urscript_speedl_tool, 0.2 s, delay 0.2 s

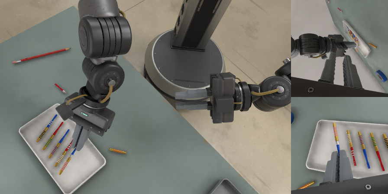R -102 588 134, -30 77 -57, -89 -1 46, 3. L 142 495 224, -97 25 -1, 19 71 -68, 16. Camera 636, 10 90 42, 99 -11 0

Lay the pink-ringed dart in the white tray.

speedl(in_tool([-0.031, 0.001, 0.038, 0.02, -0.02, 0.02]), a=5) # right
rq_move(254) # right
speedl(in_tool([0.000, 0.000, 0.000, 0.00, 0.00, 0.00]), a=5) # left
rq_move(219) # left
